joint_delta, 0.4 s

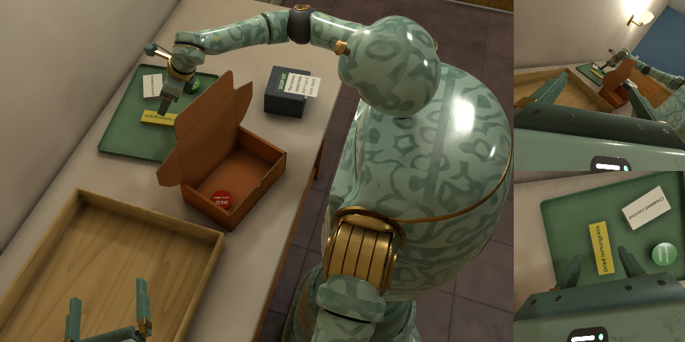R joints 81 30 -74 80 -146 89 12, 643 -166 93, 40 8 -91, 18 -98 -1, 66. L joints 1 60 29 95 -66 88 -76, 443 410 268, 48 -87 -7, -83 -48 29, 110. Torso joints 323. Base. Camera 107 622 1071, 19 -55 -82, -94 -34 0

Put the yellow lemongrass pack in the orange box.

R475486499468492468509494 B500500500
